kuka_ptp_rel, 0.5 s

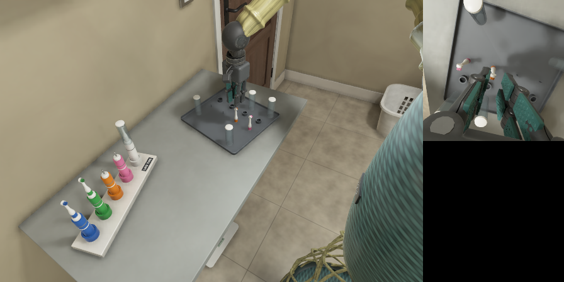R joints 141 48 18 120 -73 -51 -27, 616 -355 121, 0 0 -100, 95 -30 0, 22. Torso joints 664. Base. Camera 290 367 724, 37 -59 -72, -88 -46 -7

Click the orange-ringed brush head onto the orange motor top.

PTP_REL {A1 -4.43, A2 -0.62, A3 -0.20, A4 -0.43, A5 -3.52, A6 3.43, A7 2.29}
SET_torso({t1 -1.1})
